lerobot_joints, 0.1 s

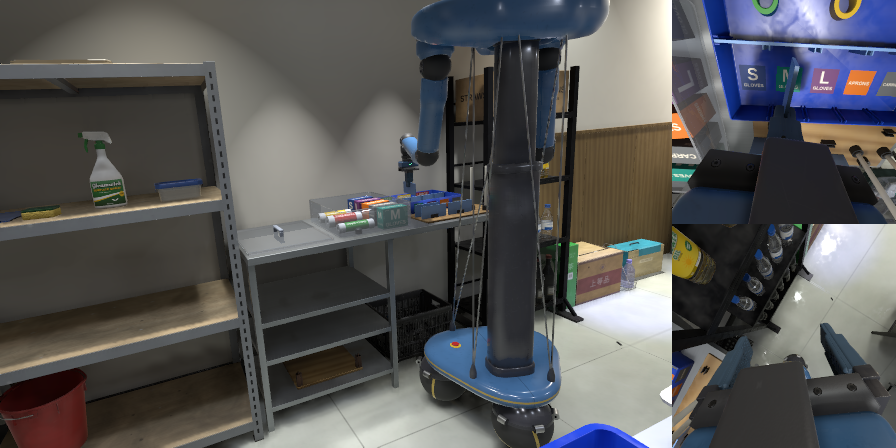R joints 30 1 128 0 -103 0, 433 -420 1054, 37 -21 -91, -50 -87 0, 94. L joints 1 15 92 0 -107 11, 527 220 946, 0 0 -100, 20 -98 1, 3. Torso joints 788. Base. Camera -1512 728 1234, 97 -5 -22, -7 -99 -7
{"right_j1.pos": 30.1, "right_j2.pos": 0.6, "right_j3.pos": 127.6, "right_j4.pos": 0.1, "right_j5.pos": -103.1, "right_j6.pos": -0.2, "right_grip.pos": 100, "left_j1.pos": 0.7, "left_j2.pos": 15.3, "left_j3.pos": 91.6, "left_j4.pos": 0.3, "left_j5.pos": -106.8, "left_j6.pos": 10.9, "left_grip.pos": 3, "t1.pos": 788.2, "forward.pos": 0.0, "left.pos": 0.0, "turn_left.pos": 0.0}

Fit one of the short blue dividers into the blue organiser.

{"right_j1.pos": 30.2, "right_j2.pos": 0.6, "right_j3.pos": 127.5, "right_j4.pos": 0.1, "right_j5.pos": -103.1, "right_j6.pos": -0.2, "right_grip.pos": 100, "left_j1.pos": 3.7, "left_j2.pos": 15.1, "left_j3.pos": 89.2, "left_j4.pos": -0.3, "left_j5.pos": -104.3, "left_j6.pos": 14.7, "left_grip.pos": 0, "t1.pos": 788.2, "forward.pos": -0.1, "left.pos": 0.0, "turn_left.pos": 0.0}
